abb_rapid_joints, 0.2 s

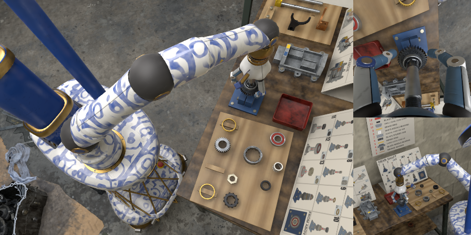R joints -37 44 30 75 -22 67 -75, 379 455 114, -1 0 -100, -80 60 0, 73, tips 0 -45 146, 39 22 147, -38 23 147. Torso joints 505. Base. Camera 511 -13 919, -32 27 -91, 83 55 -13
MoveAbsJ [-37.1,44.5,30.1,74.7,-22.2,66.8,-74.8], vmax, fine, tool0;
g_MoveTo 73.5;
Set_thumb [0.0,-44.8,146.4];
Set_index [39.2,22.4,146.8];
Set_middle [-38.0,22.5,146.5];
Set_torso [504.6];
Set_base [0.0,0.0,0.0];

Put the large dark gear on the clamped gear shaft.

g_MoveTo 76.4;
Set_thumb [0.0,-46.1,146.4];
Set_index [40.9,23.4,146.7];
Set_middle [-39.6,23.5,146.5];
Set_base [0.1,0.2,0.0];
